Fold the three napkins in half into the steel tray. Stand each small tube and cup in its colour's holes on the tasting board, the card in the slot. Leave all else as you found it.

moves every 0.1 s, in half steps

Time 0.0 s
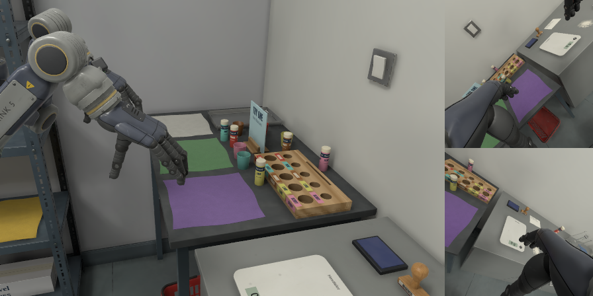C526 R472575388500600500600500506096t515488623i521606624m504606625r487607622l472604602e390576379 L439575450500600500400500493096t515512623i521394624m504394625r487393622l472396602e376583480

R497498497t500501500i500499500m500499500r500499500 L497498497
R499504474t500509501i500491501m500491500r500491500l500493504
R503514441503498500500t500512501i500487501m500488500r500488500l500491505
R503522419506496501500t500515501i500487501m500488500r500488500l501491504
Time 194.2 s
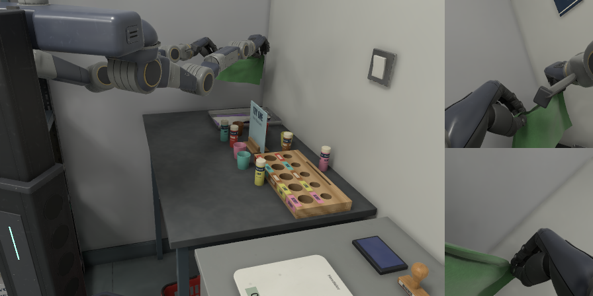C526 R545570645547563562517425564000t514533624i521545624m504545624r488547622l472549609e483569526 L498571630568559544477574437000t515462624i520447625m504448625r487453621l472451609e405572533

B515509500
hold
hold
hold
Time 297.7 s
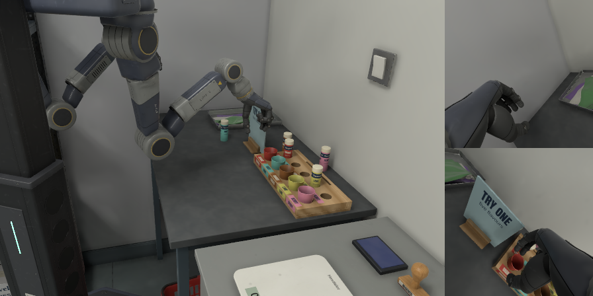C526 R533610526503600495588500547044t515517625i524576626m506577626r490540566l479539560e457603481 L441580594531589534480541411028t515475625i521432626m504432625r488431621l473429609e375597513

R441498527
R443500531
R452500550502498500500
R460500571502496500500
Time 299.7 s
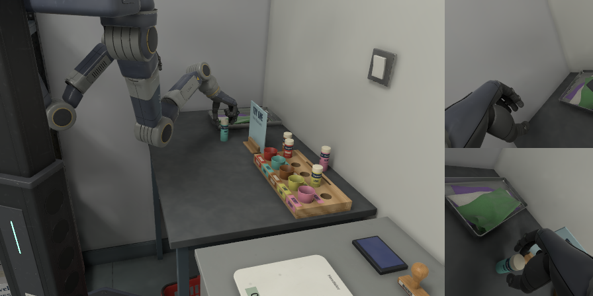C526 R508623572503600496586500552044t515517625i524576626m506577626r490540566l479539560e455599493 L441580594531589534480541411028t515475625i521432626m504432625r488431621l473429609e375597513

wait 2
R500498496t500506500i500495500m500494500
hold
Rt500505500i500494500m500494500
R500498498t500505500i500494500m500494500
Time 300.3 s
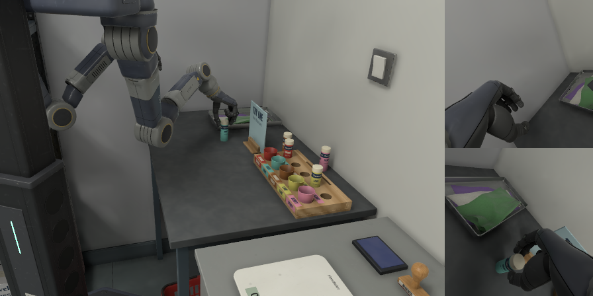C526 R508623572503600496586500552033t516523625i524571626m506571626r490540566l479539560e455600492 L441580594531589534480541411028t515475625i521432626m504432625r488431621l473429609e375597513

Rt499505500i500494500m500494500
Rt499505500i500494500m500494500
Rt500501500i500499500m500499500
Rt501506498i499498499m500498498
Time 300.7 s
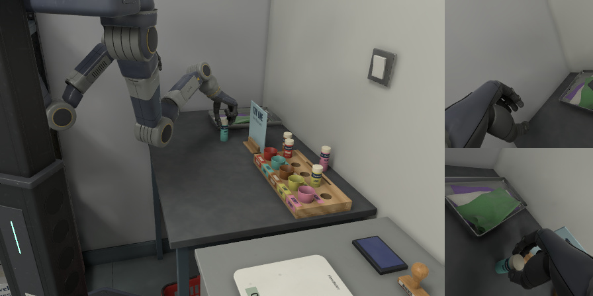C526 R509623572503600496586500552026t515525625i524566626m506566626r490540566l479539560e455600492 L441580594531589534480541411028t515475625i521432626m504432625r488431621l473429609e375597513

R498496498t501511497i499496499m500496498r500500497l501500498
R498480498t501512497i499495498m500495498
R500462496i499494498r500500497l501500497
R503454477m500494498r500500497
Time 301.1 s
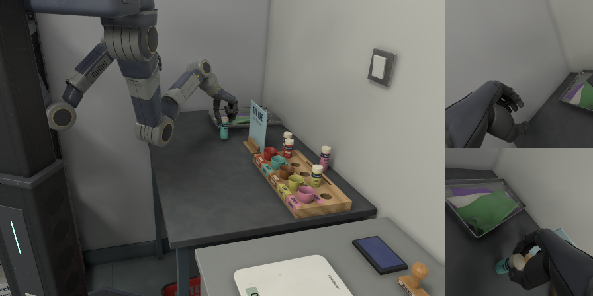C526 R509619571503600496586500552024t515527624i524566625m507566625r490540563l479539557e455599494 L441580594531589534480541411028t515475625i521432626m504432625r488431621l473429609e375597513

R509456459r500500497l501500497
R514458450r500500497
R516460446r500500497l500500498
R521468437l500500498
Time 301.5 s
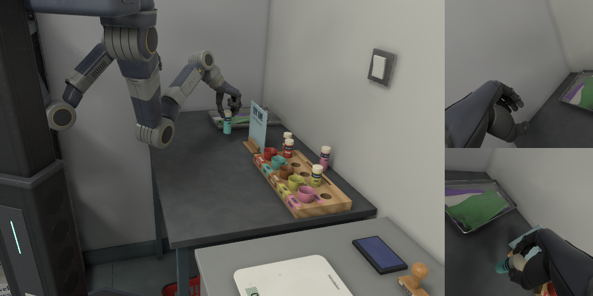C526 R512610561503600496586499552024t515527624i524566625m507565625r491540559l479539554e455600491 L441580594531589534480541411028t515475625i521432626m504432625r488431621l473429609e375597513

R526476430500502500500
R528480426m499495498r499501498l500501498
R530480426498502500500
R529480424498504500500
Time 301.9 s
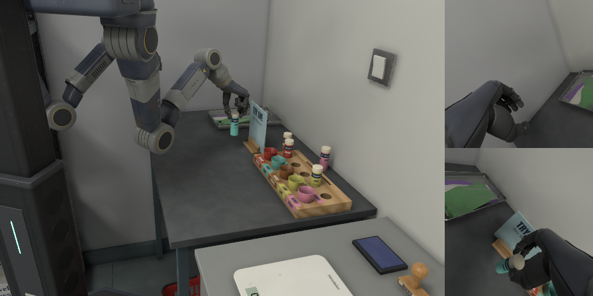C526 R518606546503600495586500551024t515527624i524566625m506565625r490540557l479540552e456602486 L441580594531589534480541411028t515475625i521432626m504432625r488431621l473429609e375597513

R529480424r500502499l500501499
R530480426500502500500
R532480428500502500500
R541486435
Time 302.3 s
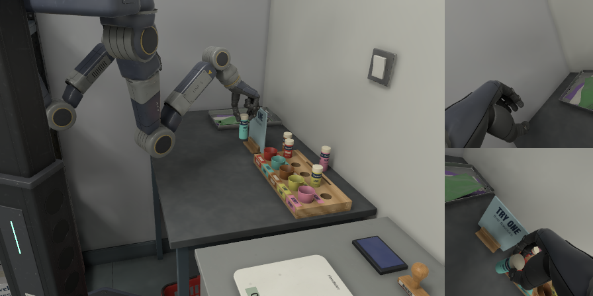C526 R525602530503600496587500549024t515527624i524566625m506565625r490542556l478541551e457602483 L441580594531589534480541411028t515475625i521432626m504432625r488431621l473429609e375597513

R550492444500502500500
R552494448
R554494447500502500500
R554494447e525490521
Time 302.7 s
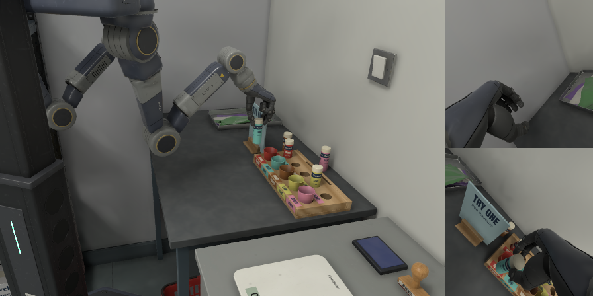C526 R537601518502600496588500548024t515527624i524566625m506565625r490542556l478541551e462601485 L441580594531589534480541411028t515475625i521432626m504432625r488431621l473429609e375597513

R553494451500502498500
R553498468
R556504481
R557504489
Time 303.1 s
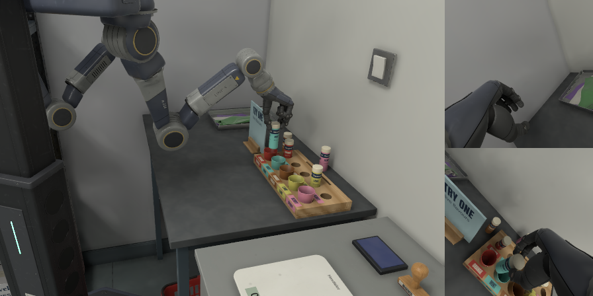C526 R550601511502600496588500547024t515527624i524566625m506565625r490542556l478541551e468598490 L441580594531589534480541411028t515475625i521432626m504432625r488431621l473429609e375597513

R557504489
R557504489
R555508489
R546524497
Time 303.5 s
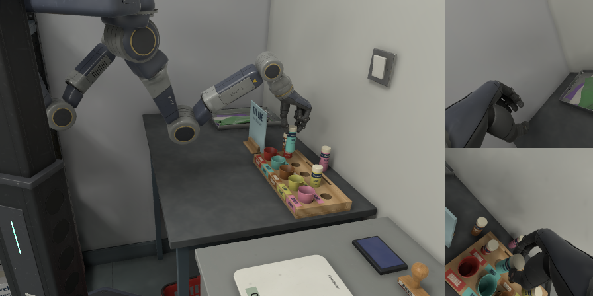C526 R563603509502600495588500547024t515527624i524566625m506565625r490542556l478541551e477594493 L441580594531589534480541411028t515475625i521432626m504432625r488431621l473429609e375597513

R532538502
R516538502t499511498r500501500l500501500
R502528500
R496522498
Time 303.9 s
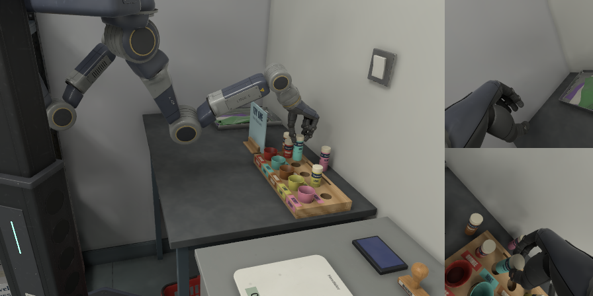C526 R568611509502600495588500547024t514527625i524566625m506565625r490543556l478542551e477595492 L441580594531589534480541411028t515475625i521432626m504432625r488431621l473429609e375597513

R496520498
R498514498
hold
hold
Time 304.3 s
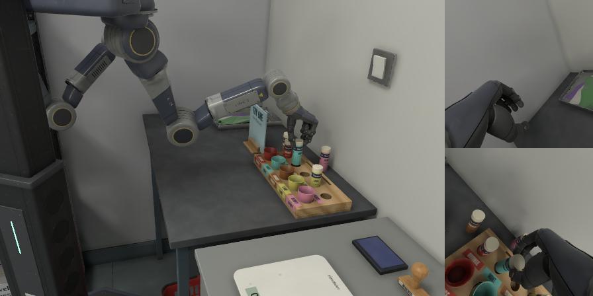C526 R568614509503600495588500547024t514527625i524566625m506565625r490543556l478542551e475596491 L441580594531589534480541411028t515475625i521432626m504432625r488431621l473429609e375597513

hold
R496500498
R496502500t501511497m500496499
R496504500
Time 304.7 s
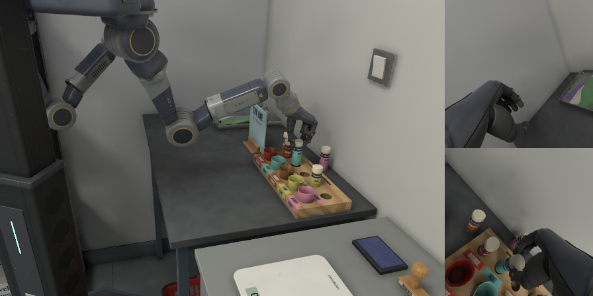C526 R568615509503600495588500547024t514527625i524566625m506565625r490543556l478542551e475596490 L441580594531589534480541411028t515475625i521432626m504432625r488431621l473429609e375597513

R496504498
R496504498
R498504498
hold
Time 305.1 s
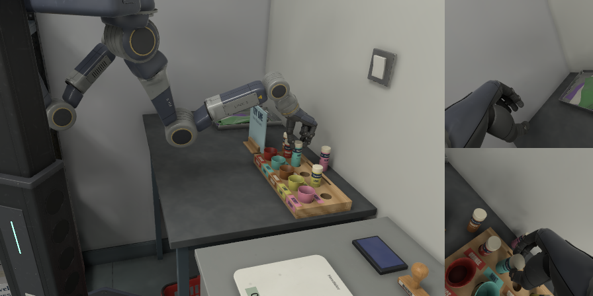C526 R567616509503600495588500547024t514527624i524566625m506566625r490543556l478542551e474596490 L441580594531589534480541411028t515475625i521432626m504432625r488431621l473429609e375597513

R498500498
hold
hold
R498502498
R498508498
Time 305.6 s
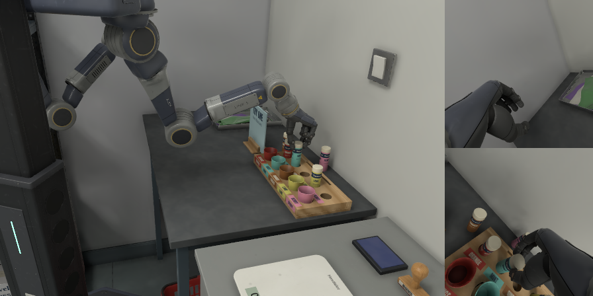C526 R567617509503600495588500547024t514527624i524566625m506566625r490543556l478542551e474596490 L441580594531589534480541411028t515475625i521432626m504432625r488431621l473429609e375597513

R496510498t502510497m500495498
R496510498
R498510498
R498508498
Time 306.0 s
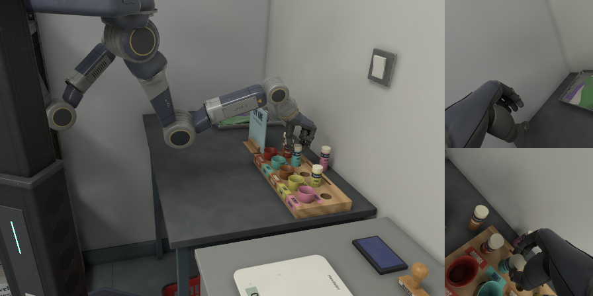C526 R567619509503600495588500547024t515527624i524566625m506565625r490543556l478542551e473597489 L441580594531589534480541411028t515475625i521432626m504432625r488431621l473429609e375597513

R498504498
hold
hold
hold
Rt500505499i500497499m500498499
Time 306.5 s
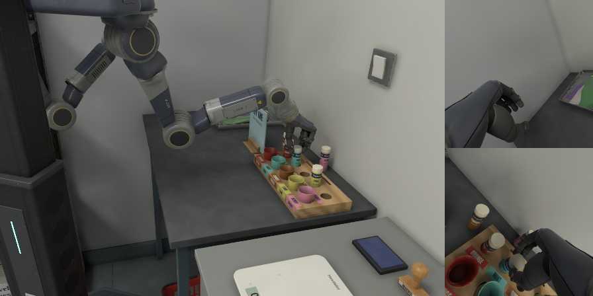C526 R567620509503600495588500547024t515527624i524566625m506565625r490543556l478542551e473597489 L441580594531589534480541411028t515475625i521432626m504432625r488431621l473429609e375597513

Rt499500500i500499500m500499500
Rt500499500i500502500m500501500
Rt500498500i500503500m500503500
Rt500497500i500504500m500504500
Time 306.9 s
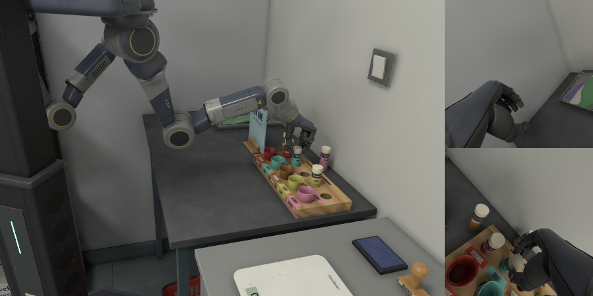C526 R567620509503600495588500547029t515524624i524568625m506568625r490543556l478542551e473597489 L441580594531589534480541411028t515475625i521432626m504432625r488431621l473429609e375597513

Rt500493500i500508500m500509500r500499502l500499501
Rr500498504l500500503
Rr500499503l500499504
Rr500499506l501497504
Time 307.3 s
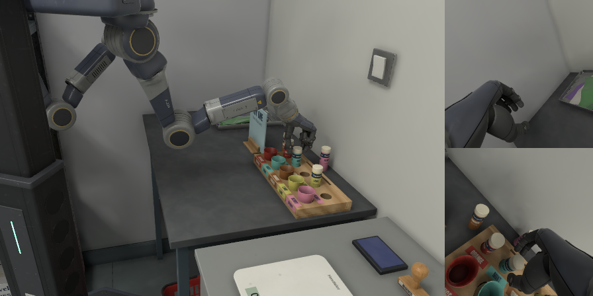C526 R567620509503600495588500547043t515518624i524576625m506576625r490541560l478541555e473597489 L441580594531589534480541411028t515475625i521432626m504432625r488431621l473429609e375597513

Rl501498505
Rr500499505
Rr500500502
Rr500500502l500500501
hold
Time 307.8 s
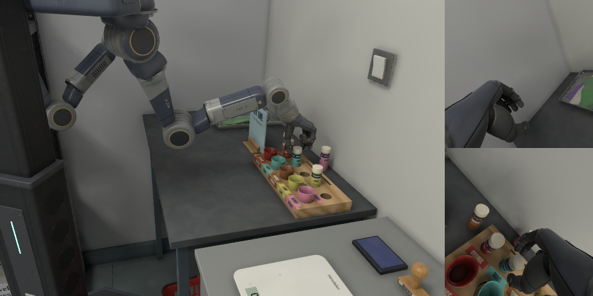C526 R567620509503600495588500547043t515518624i524576625m506576625r490540566l478539559e473597489 L441580594531589534480541411028t515475625i521432626m504432625r488431621l473429609e375597513

R498490498
R498474498
R498464498
R498460500
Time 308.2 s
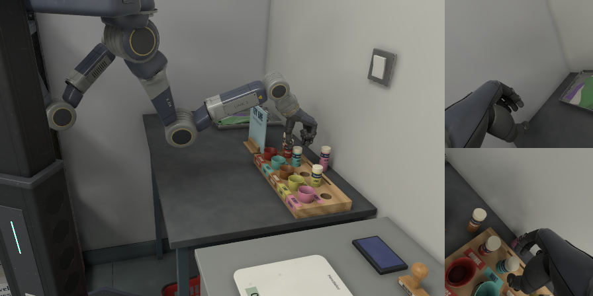C526 R567615509503600495588500547043t515518624i524576625m506576625r490540566l478539559e474596490 L441580594531589534480541411028t515475625i521432626m504432625r488431621l473429609e375597513

R498470500
R498484498
hold
hold
hold
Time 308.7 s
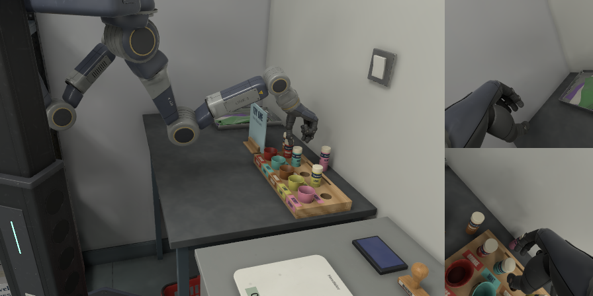C526 R567612509503600495588500547043t515518624i524576625m506576625r490540566l478539559e476595491 L441580594531589534480541411028t515475625i521432626m504432625r488431621l473429609e375597513

R496492521500498500500
R495484543500494500500
R494480553500492500500
R494480555500494500500
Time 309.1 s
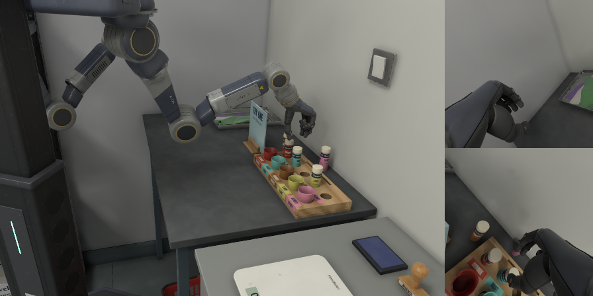C526 R567610517503600496586500550043t515518624i524576625m506576625r490540566l478539559e477594494 L441580594531589534480541411028t515475625i521432626m504432625r488431621l473429609e375597513

R494490569500496500500
R494500583
R494508589
R494510587
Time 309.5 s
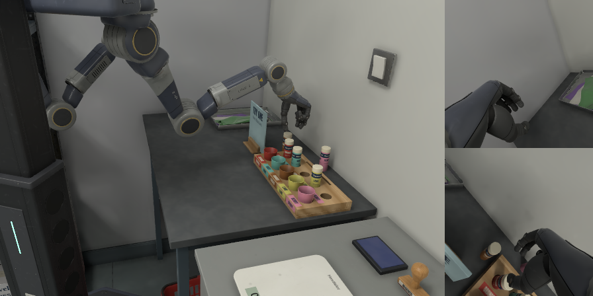C526 R566610534502600495586500552043t515518624i524576625m506576625r490540566l478539559e478591499 L441580594531589534480541411028t515475625i521432626m504432625r488431621l473429609e375597513

R493526563
R492542535
R495542513
R496534500
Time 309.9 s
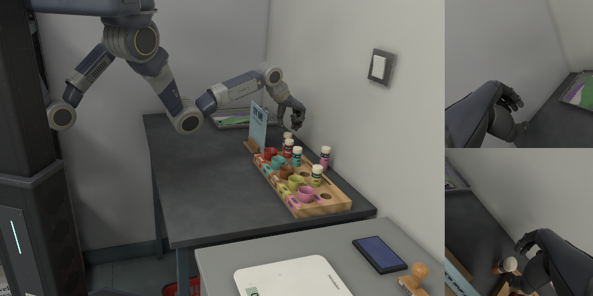C526 R566617544503600495586500552043t515518624i524576625m506576625r490540566l478539559e476591500 L441580594531589534480541411028t515475625i521432626m504432625r488431621l473429609e375597513

R498530496
R498526498
R498516498
hold
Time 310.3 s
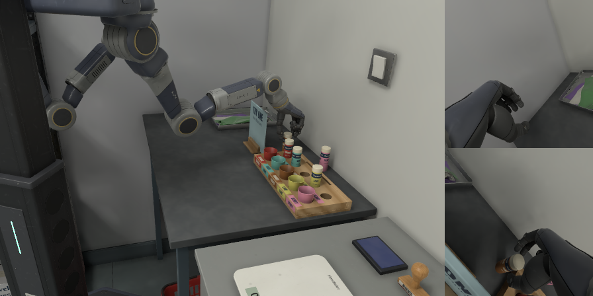C526 R566623544503600495586500552043t515518624i524576625m506576625r490540566l478539559e475592499 L441580594531589534480541411028t515475625i521432626m504432625r488431621l473429609e375597513

hold
hold
Rt500505500i500495500m501495500
hold
Rt500505500i500496500m500495500
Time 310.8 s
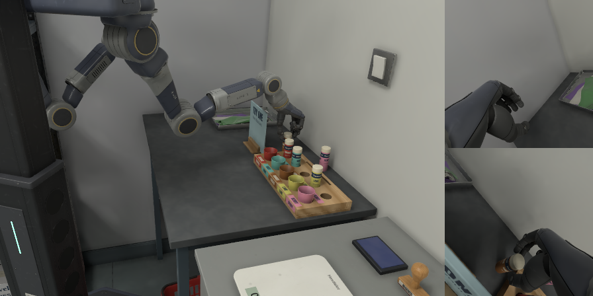C526 R566623544503600495586500552035t515522624i524571625m507571625r490540566l478539559e475592499 L441580594531589534480541411028t515475625i521432626m504432625r488431621l473429609e375597513

Rt500504500i500496500m500495500
Rt500504500i500496500m500495500
Rt500504500i500496500m500495500
Rt500504500i500496500m500495500
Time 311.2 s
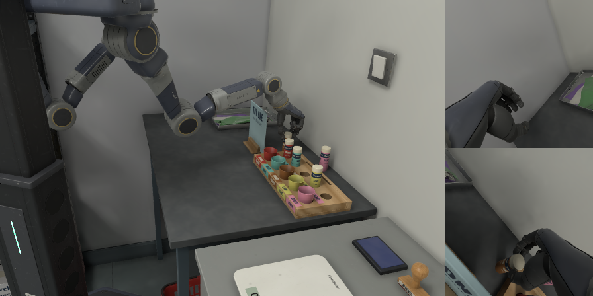C526 R566623544503600495586500552026t515525624i524567625m506566626r490540566l478539559e475592499 L441580594531589534480541411028t515475625i521432626m504432625r488431621l473429609e375597513

Rt500499500i500496500m499500500
Rt500502499i499500500m500499499
Rt501507498i499499499m500497498r500500499l501500499
Rt501509498m500496499r500500497l501500497
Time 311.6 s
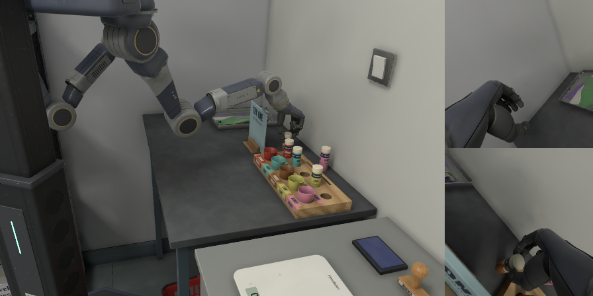C526 R566623544503600495586500552025t515526624i523567625m506566625r490540566l479539559e475592499 L441580594531589534480541411028t515475625i521432626m504432625r488431621l473429609e375597513

Ri500497499
Rr500500497l501500497
Rr500500497
Rt500507499l500500498
